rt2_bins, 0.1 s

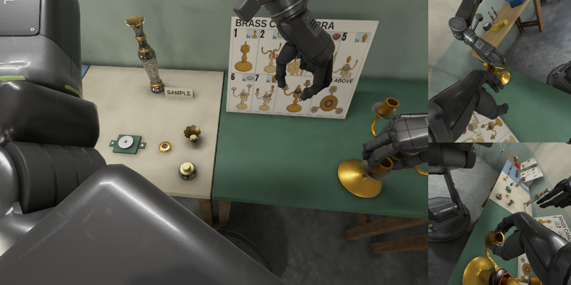R 413 -125 217, -1 1 -100, -38 92 1, 28, tips 15 26 124, 24 68 126, 6 68 126, -10 40 66, -21 39 60. L 426 99 293, 0 0 -100, -4 100 0, 36, tips 15 -21 124, 24 -73 126, 6 -72 125, -10 -40 66, -22 -39 59. Base. Head 35 57. Camera 69 40 609, 41 32 -85, 58 -82 -2

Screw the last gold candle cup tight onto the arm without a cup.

0 128 128 128 128 127 167 182 128 128 128 128 128 128 128 128 128 128 128 128 128 128 128 128 128 128 128 128 128 159 128 128 128 128 128 128 128 128 128 128 128 128 128 128 128 128 128 128 128 128
